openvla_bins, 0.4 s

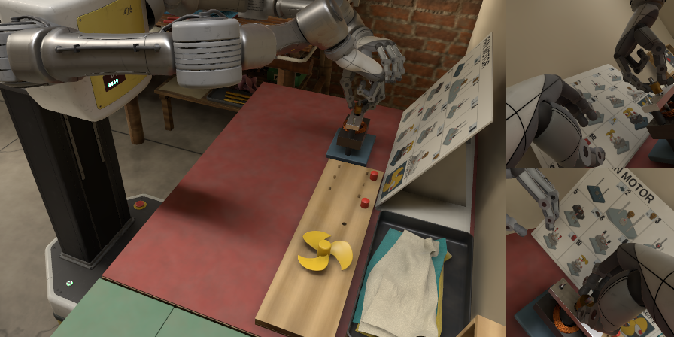R 250 -153 1058, 0 77 63, 100 5 -7, 13, tips 16 35 134, 26 64 136, 6 63 135, -11 47 60. L 339 -227 1171, 18 98 -12, -34 17 93, 39, tips 14 -23 134, 25 -79 136, 7 -79 135, -11 -80 132. Base. Camera 677, 1 -78 -63

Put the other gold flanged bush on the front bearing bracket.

128 132 131 128 128 128 0 128 128 128 128 128 128 128 128 128 128 128 128 128 128 128 128 128 128 97 128 128 128 128 128 128 128 128 128 128 128 128 128 128 128
